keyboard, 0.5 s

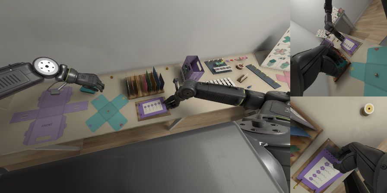R 129 570 277, -78 61 -13, 58 79 20, 13, tips 14 30 103, 19 55 104, 4 55 102, -11 62 102, -23 64 92. L -240 418 279, 12 98 13, -99 13 -5, 11, tips 12 -27 105, 20 -51 106, 5 -51 105, -8 -34 55, -18 -33 50. Base. Head -12 60. Camera 1422, 0 87 50, 100 0 0

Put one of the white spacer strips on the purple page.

R> d12 r35 w6 i4 q7 l3 z46 thumb -1 -15 0 index -1 12 0 middle -1 13 1 ring 0 9 0 little 0 8 -1 L> x1
